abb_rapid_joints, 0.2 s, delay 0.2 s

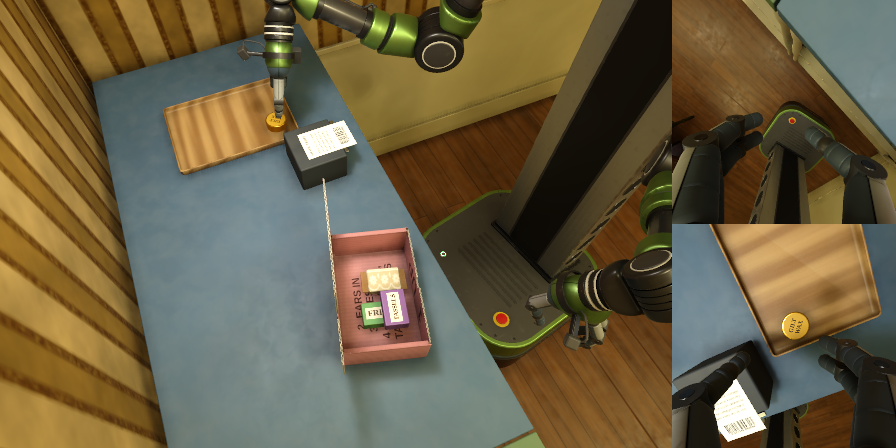R joints 39 13 102 43 -109 95, 488 -457 119, 11 -7 -99, -50 -87 0, 75, tips 0 -46 145, 12 46 147, -12 46 147. L joints 22 -14 129 37 -107 110, 360 276 101, -4 8 -100, 46 -88 -8, 46, tips 0 32 145, 12 -31 147, -12 -31 147. Torso joints 606. Base. Camera 814 317 921, -26 -45 -86, -83 55 -3
T_ROB_R: MoveAbsJ [39.2,12.8,102.3,43.3,-109.0,94.8], vmax, fine, tool0;
T_ROB_R: g_MoveTo 74.9;
T_ROB_R: Set_thumb [0.0,-46.4,145.1];
T_ROB_R: Set_index [11.5,45.6,146.6];
T_ROB_R: Set_middle [-11.5,45.6,146.6];
T_ROB_L: MoveAbsJ [21.8,-13.6,129.3,36.9,-107.3,109.9], vmax, fine, tool0;
T_ROB_L: g_MoveTo 45.7;
T_ROB_L: Set_thumb [0.0,31.9,145.5];
T_ROB_L: Set_index [11.5,-31.0,147.2];
T_ROB_L: Set_middle [-11.5,-30.6,147.0];
Set_torso [606.2];
Set_base [0.0,0.0,0.0];

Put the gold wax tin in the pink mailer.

T_ROB_R: MoveAbsJ [41.5,14.0,93.8,41.8,-104.9,87.9], vmax, fine, tool0;
T_ROB_R: g_MoveTo 75.5;
T_ROB_R: Set_thumb [0.0,-46.7,145.1];
T_ROB_L: Set_thumb [0.0,32.2,145.8];
T_ROB_L: Set_index [11.5,-30.9,147.2];
T_ROB_L: Set_middle [-11.5,-30.5,147.0];
Set_base [0.0,0.1,0.0];
